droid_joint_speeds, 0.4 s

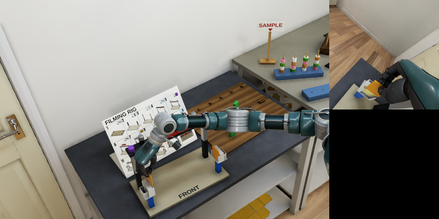R joints 79 30 -48 53 66 -71 -14, 760 -212 988, 6 0 -100, 89 45 6, 0, tips 15 39 124, 24 54 125, 6 53 125, -10 43 56, -22 41 51. Torso joints 621. Base. Camera 713 740 2085, -4 -77 -64, -98 15 -11

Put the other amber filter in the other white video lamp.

[-0.03, -0.01, 0.00, -0.02, -0.01, 0.03, -0.01, 1.00, 0.000, 0.000, 0.000, 0.000, 0.000, 0.000, 0.000, 0.000, 0.000, 0.000, 0.000, 0.000, 0.000, 0.000, 0.000, 0.000, 0.000, 0.000, 0.000]
